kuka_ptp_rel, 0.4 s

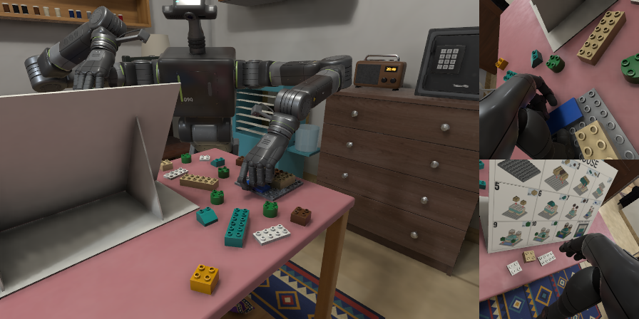R joints 108 45 -61 118 -112 102 -115, 528 -166 192, 0 0 -100, 100 0 0, 96, tips 15 -12 123, 21 106 124, 4 106 125, -13 107 122, -28 104 102. L joints 116 53 -108 93 99 -42 -7, 619 224 8, 0 0 -100, -73 68 1, 23, tips 16 -20 107, 17 -73 108, 6 -44 69, -10 -41 61, -22 -40 54. Torso joints 102. Base. Camera 1223 198 317, -93 -3 -36, -3 100 0

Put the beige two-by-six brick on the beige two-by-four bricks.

L: PTP_REL {A1 1.87, A2 0.47, A3 1.42, A4 0.38, A5 1.00, A6 -2.90, A7 0.09}
L: SET_middle({middle_x 0.0, middle_y 0.6, middle_z 2.6})
L: SET_ring({ring_x 0.1, ring_y -0.3, ring_z 1.3})
